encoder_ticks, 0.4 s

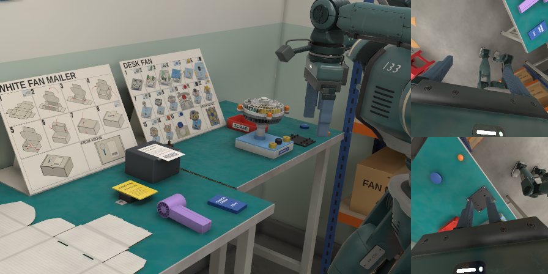R joints 64 133 -91 104 -76 67 -57, 96 -630 135, -1 1 -100, -42 91 2, 28. L joints -18 125 43 122 -51 89 -130, 329 256 345, 0 0 -100, 0 -100 0, 110. Torso joints 398. Base. Camera 621 1357 679, -7 -94 -33, -100 4 8
2773,3558,1012,3230,1178,2811,1401,28,1839,3468,2541,3431,1462,3056,567,110,398,0,0,2048

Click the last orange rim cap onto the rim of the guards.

2876,3515,815,3038,1185,2733,1114,28,1840,3469,2541,3431,1463,3057,567,110,397,0,0,2048
